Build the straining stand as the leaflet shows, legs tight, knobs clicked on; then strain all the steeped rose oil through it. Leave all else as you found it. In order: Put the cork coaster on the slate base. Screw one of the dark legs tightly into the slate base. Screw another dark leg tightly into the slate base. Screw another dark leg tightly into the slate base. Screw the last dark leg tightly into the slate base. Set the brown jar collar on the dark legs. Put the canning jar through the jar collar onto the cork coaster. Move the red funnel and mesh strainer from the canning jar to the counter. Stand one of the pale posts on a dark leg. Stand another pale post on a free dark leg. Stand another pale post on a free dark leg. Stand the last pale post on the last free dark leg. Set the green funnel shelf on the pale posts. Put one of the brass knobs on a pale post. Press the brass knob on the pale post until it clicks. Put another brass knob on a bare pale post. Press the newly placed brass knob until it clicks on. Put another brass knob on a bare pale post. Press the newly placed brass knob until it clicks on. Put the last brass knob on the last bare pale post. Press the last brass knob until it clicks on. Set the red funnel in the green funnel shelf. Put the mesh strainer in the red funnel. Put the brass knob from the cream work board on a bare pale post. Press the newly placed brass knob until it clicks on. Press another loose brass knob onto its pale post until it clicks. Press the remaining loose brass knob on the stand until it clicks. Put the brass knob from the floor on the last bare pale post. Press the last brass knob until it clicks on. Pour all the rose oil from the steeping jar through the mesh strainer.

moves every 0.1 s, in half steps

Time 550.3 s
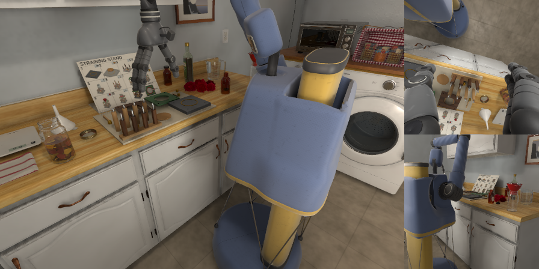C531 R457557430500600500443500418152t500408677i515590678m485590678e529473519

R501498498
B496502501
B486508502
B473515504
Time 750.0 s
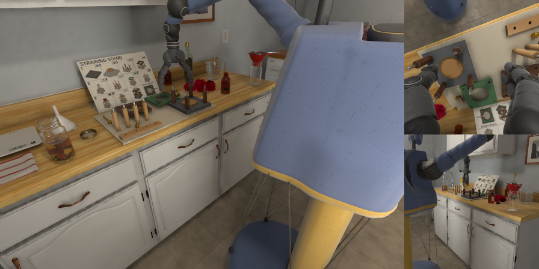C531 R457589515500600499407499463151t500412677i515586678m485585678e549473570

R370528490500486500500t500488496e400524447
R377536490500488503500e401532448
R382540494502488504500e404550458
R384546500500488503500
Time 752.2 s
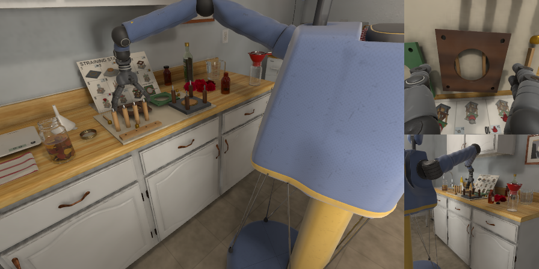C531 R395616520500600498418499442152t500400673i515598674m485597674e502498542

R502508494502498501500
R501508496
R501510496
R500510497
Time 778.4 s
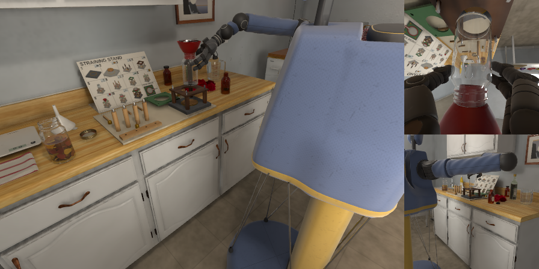C531 R477569537426552457549499413077t500449676i515549678m485548678e647536607

R474516478
R488506489502498501500
hold
R502496497
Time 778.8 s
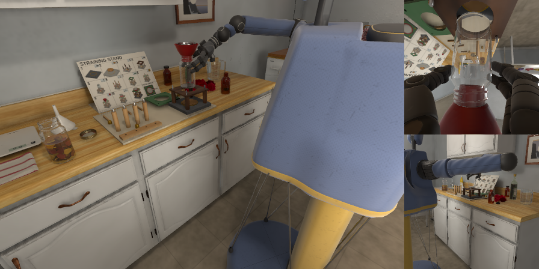C531 R475571536427552456551499414077t500449676i515549678m485548678e642535608

hold
hold
R500496497
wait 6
R502496497
hold
hold
hold
R501498496
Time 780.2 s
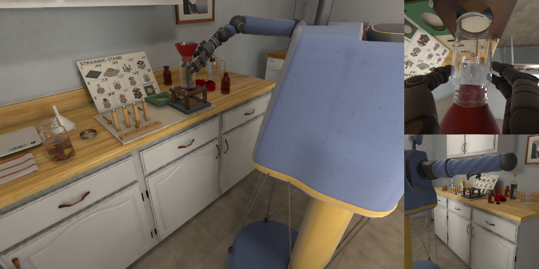C531 R475571535426552456551499414077t500449676i515549678m485548678e642536608

R502502494501500498500
R502506494501500496500
R501506496
R501506496
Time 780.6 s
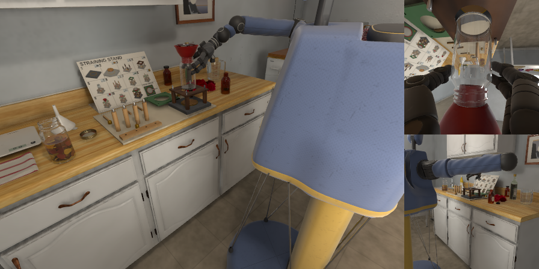C531 R475573535428554457551499414077t500449676i515549678m485548678e641535609

R501506496
R502506497
R502506497
R501508496
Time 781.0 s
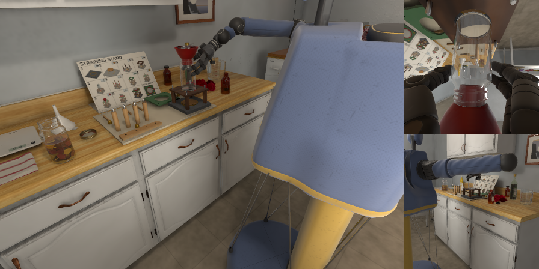C531 R475575535428553457551499414077t500449676i515549678m485548678e641536609

R500508497
R500508497
R501508498e511500498
R502506497
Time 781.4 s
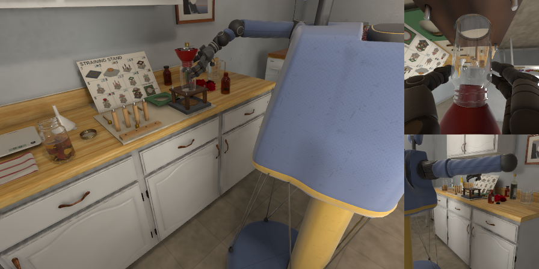C531 R475578535428554457551498414077t500449676i515549678m485548678e641537609

R502506497
R501508496
R500508497
R501506498
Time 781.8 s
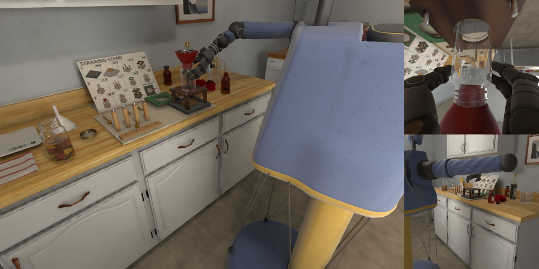C531 R475580535428553457551499414077t500449676i515549678m485548678e641537609

R501506498
R502508497
R501508496
R501508496
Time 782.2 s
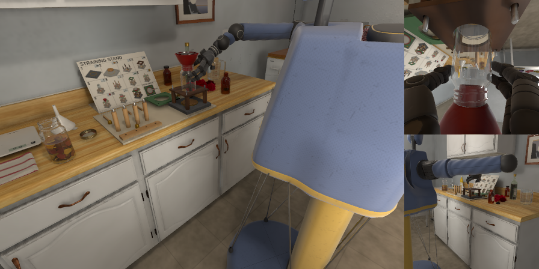C531 R475583535428553457551499414077t500449676i515549678m485548678e641538609

R501508498
R501508498
R501508498
R501506496
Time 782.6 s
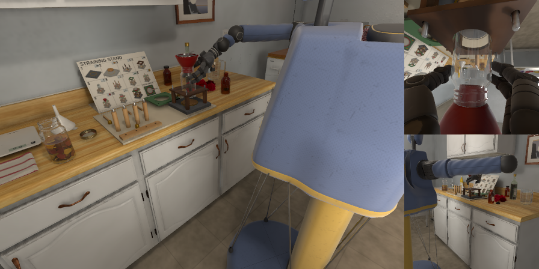C531 R475585535428554457551499414077t500449676i515549678m485548678e641539609

R501506496
R501506496
R502508497
R501508498
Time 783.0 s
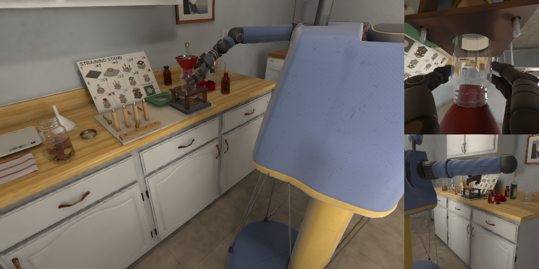C531 R475587535427553457551499414077t500449676i515549678m485548678e641540609

R501508498
R501508498
R502508497
R501508496
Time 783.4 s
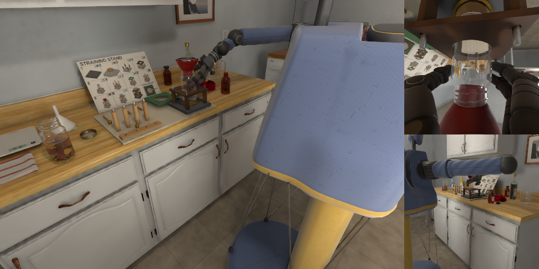C531 R475590535428553457551499414077t500449676i515549678m485548678e641541609

R501506496
R501506498
R501508498
R501508498
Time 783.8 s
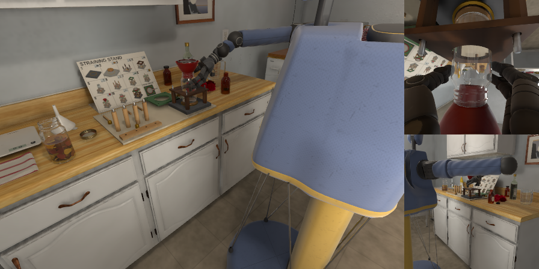C531 R475593535428553457551499414077t500449676i515549678m485548678e641542609

R501508496
R501506496
R501508496
R501510498
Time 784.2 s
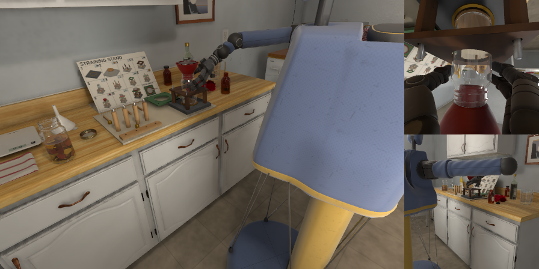C531 R475594535427553457551499414077t500449676i515549678m485548678e641543609

R501496498
hold
hold
hold
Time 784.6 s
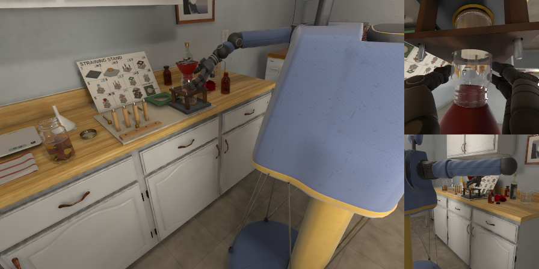C531 R475594535427553457551499414077t500449676i515549678m485548678e641543609

hold
R501496496
R501498496t500521497i500482498m500483498
Rt500502500i500498500m500498500
R500496497t500499500i500501500m500501500
Rt500498500i500503500m500503500
Rt500497500i500504500m500504500
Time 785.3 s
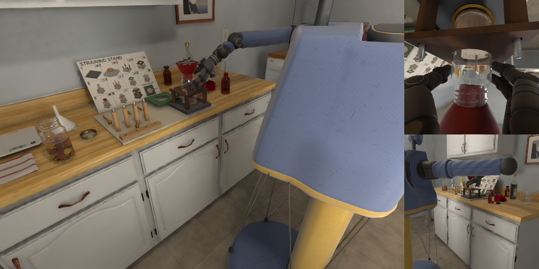C531 R475594535427553457551499414082t500447676i515552678m485550678e641543609

Rt500494500i500507500m500508500
Rt500489500i500511500m500512500
Rt500491500i500509500m500510500
Ri500505500
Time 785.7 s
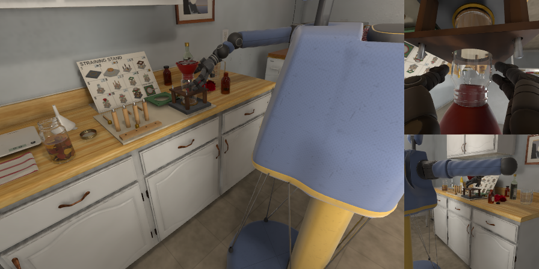C531 R475594535427553457551499414101t500437677i515561678m485561678e641542609

hold
hold
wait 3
R515488504t500495500i500506500m500506500
R527478510t500486500i500514500m500514500
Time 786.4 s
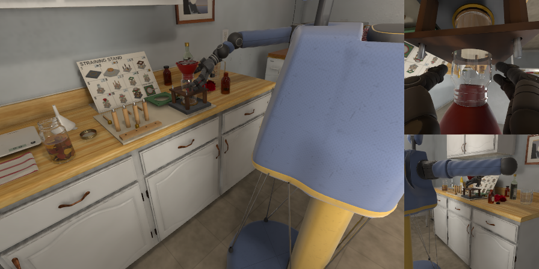C531 R476593535428554457551499414106t500435677i515563678m485563678e642543609

R535472516t500484500i500517500m500516500
R534474515
R532476517t500494500
R531474516
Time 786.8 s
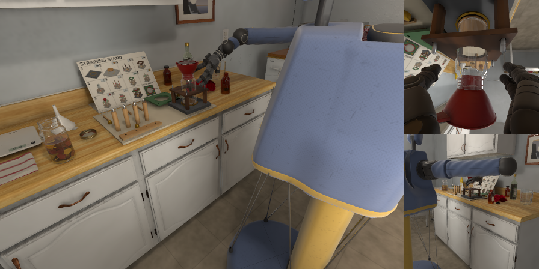C531 R483588540427553457550499414137t500419677i515579678m485579678e651543607

R537470518504500501500
R546462519509498504500
R562448527514496508500
R574434535520494507500
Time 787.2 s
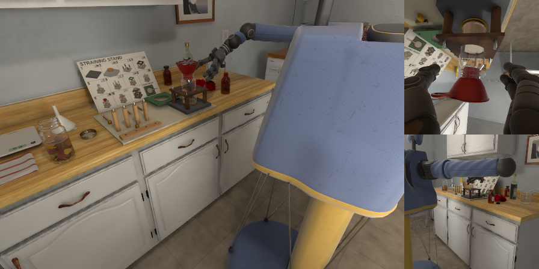C531 R492581545426553459551505414138t500418677i515580678m485579678e664545602

R579420535526490502500
R570412527532484494500
R534422508533480482500
R498438489532478474500e406420532
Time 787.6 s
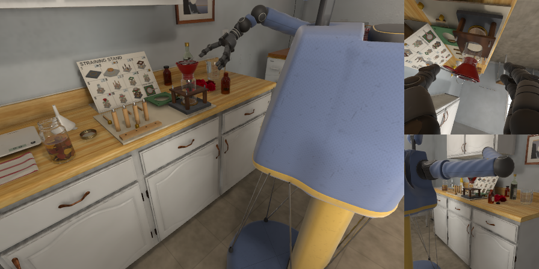C531 R506565551431563464560521423138t500418677i515580678m485579678e669543600

R477448478533476470500
R473452472531478468500
R465464466528480469500
R456478465526482472500
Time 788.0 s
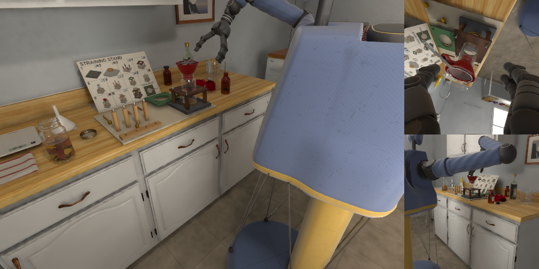C531 R502557547451582470575522438138t500418677i515580678m485579678e643522606

R450482463525480474500e362398496
R450484463525480474500e367388480
R449484464525480474500e375382466
R448486466524480475500e375390456
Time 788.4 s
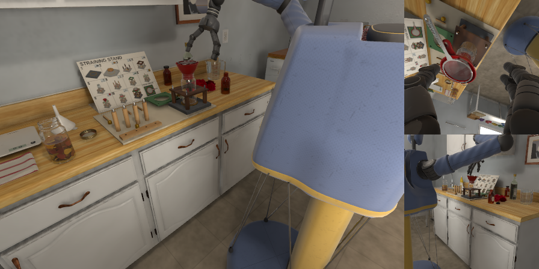C531 R492554541471593479586517453138t500418677i515580678m485579678e614498602

R448486469524480475500
R449490471524478475500e376410442
R448492476522476477500e390404427
R447494480521476478500e402398414
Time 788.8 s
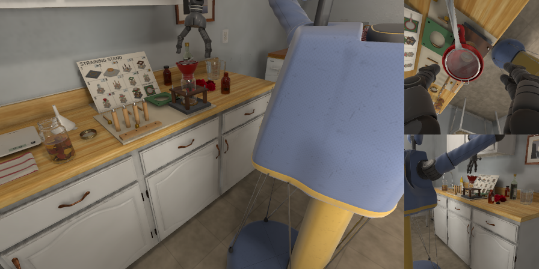C531 R483553536488599490594508467138t500418677i515580678m485579678e589478589

R455494486516480482500e423410417
R466496492512484487500e443430429
R481498498508490493500e469460459
Re488486486
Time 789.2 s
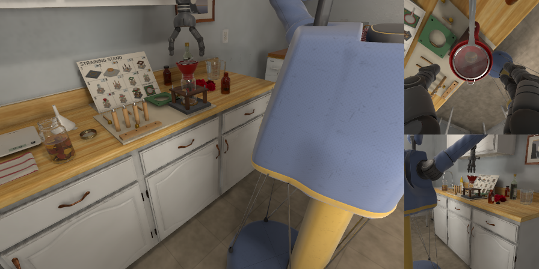C531 R474553534502600500598498481138t500418677i515580678m485579678e576462574

hold
hold
R501498496500500500500
hold
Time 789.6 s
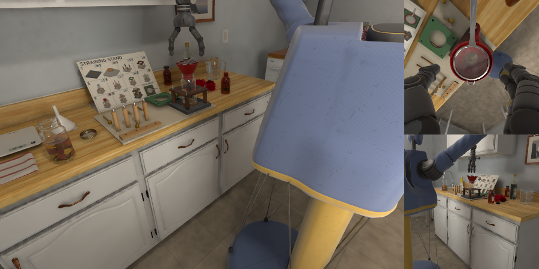C531 R474553535501600500598499482138t500418677i515580678m485579678e576462574

hold
R501498496
hold
hold
R501516498500498500500e502498497
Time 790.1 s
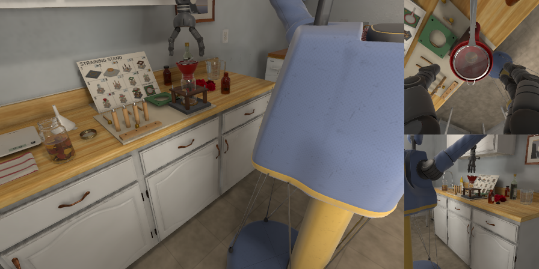C531 R474553535501600500598499482138t500418677i515580678m485579678e576462574

R501536498500496500500e506490492
R502544497500496500500e506488489
R502542497e504488491
R502534497502498501500e500498500
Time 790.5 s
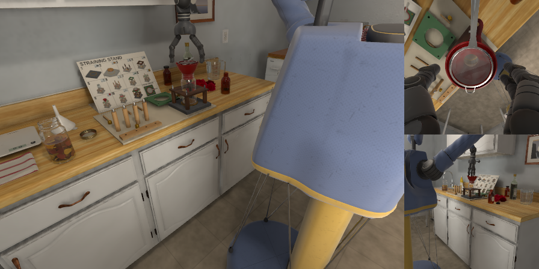C531 R474563535502600500599498484138t500418677i515580678m485579678e577459571

R501524496e497508508
R501512496e498510509
hold
hold
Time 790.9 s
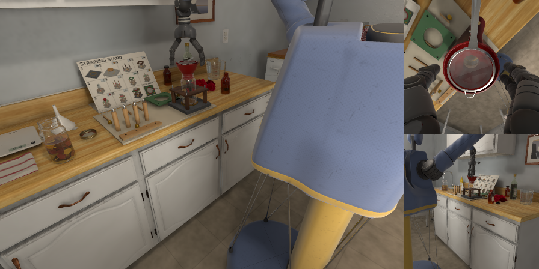C531 R474565535501600500599499485138t500418677i515580678m485579678e577459572

hold
Rt500506500i500496500m500496500
hold
Ri500496500m500496500
Rt500502500i500496500m500496500
Rt500501500i500496500m500496500
Rt500502500i500496500m500495500
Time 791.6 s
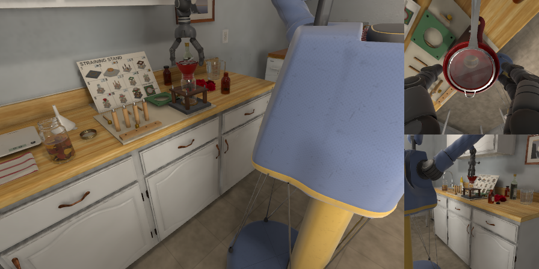C531 R474565535501600500599499485125t500425677i515573678m485572678e577459572

Rt500503500i500496500m500495500
Rt500503500i500496500m500495500
Rt500503500i500496500m500495500
Rt500503500i500495500m500495500
Rt500503500i500495500m500495500
Rt500498500i500495500m500495500
Rt500499500i500499500m500499500
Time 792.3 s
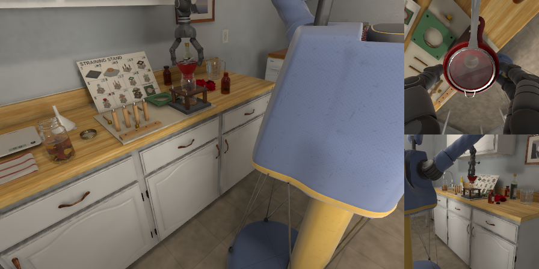C531 R474565535501600500599499485114t500429677i515566678m485565678e577459572

Rt500504500i500498500m500498500
Rt500510501i500497501m500496501
Rt500511501i500494501m500494501
Rm500493501
Rt500510500i500491500m500490500
hold
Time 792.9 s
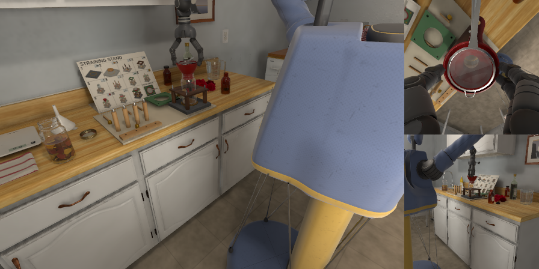C531 R474565535501600500599499485112t500430677i515565678m485564678e577459572

hold
Rm500492500
R500494497
R500480497
R501464496
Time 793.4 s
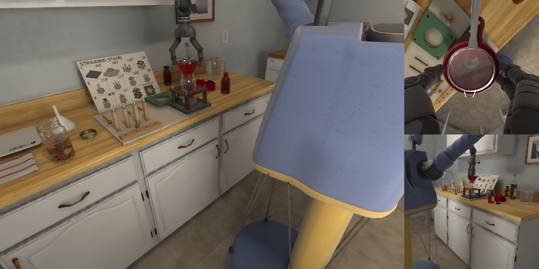C531 R474564535501600500599499485112t500430676i515565678m485564678e577459571

R502454494500500500500e514470475
R504452495e519456462
R507450500500506500500e521462468
R512452507500512500500e524480485
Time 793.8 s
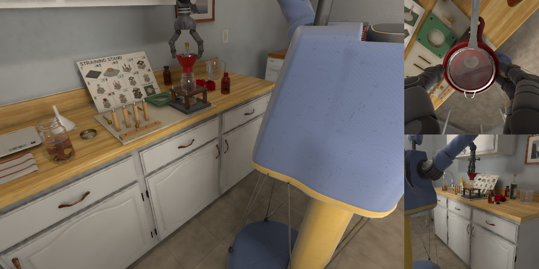C531 R475555535502600500599499483112t500430676i515565678m485564678e581451565

R527462518502524501500
R543474530503536500500
R558494536503544500500
R561514539504544498500
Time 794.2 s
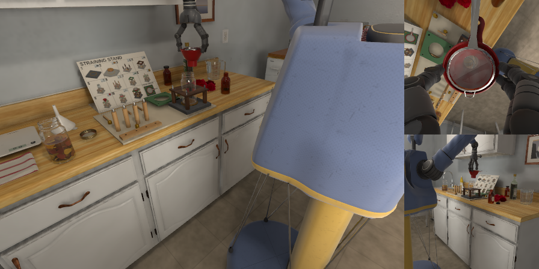C531 R483550541501600501592499461112t500430676i515565678m485564678e590452568

R566536542502544497500e550530540
R566550542502544497500e552538544
R564566538501540498500e548546549
R559576532501534498500
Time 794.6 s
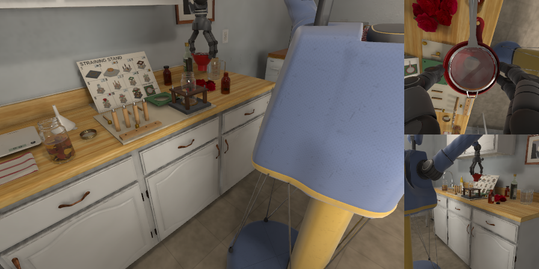C531 R496560550502600501575499434111t500430676i515565678m485563678e601459577

R554582528502528497500
R548586526504524498500
R543588523503522500500e524554541
R541590519501520498500e524554538
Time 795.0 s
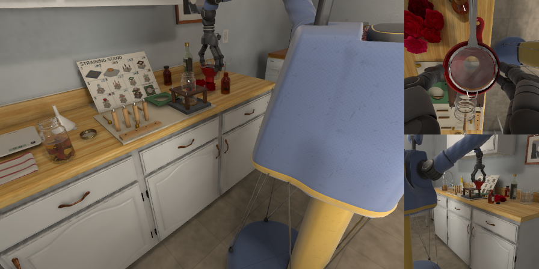C531 R506579557503600502562500421111t500430676i515565678m485563678e607470586

R538588516501518498500e520554537
R535586516501514498500e516554535
R528572513500512500500e514548531
R524560508500508500500e513554532
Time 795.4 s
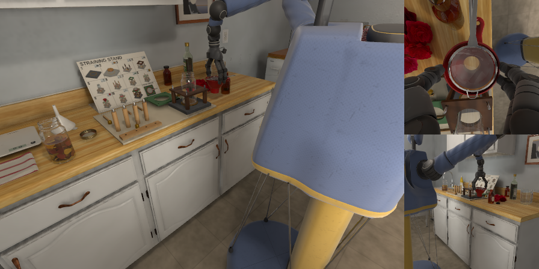C531 R514597561504600502552499415111t500430676i515565678m485563678e610480593

R516544505502506501500e510548527
R513530502502504501500
R506514499
hold
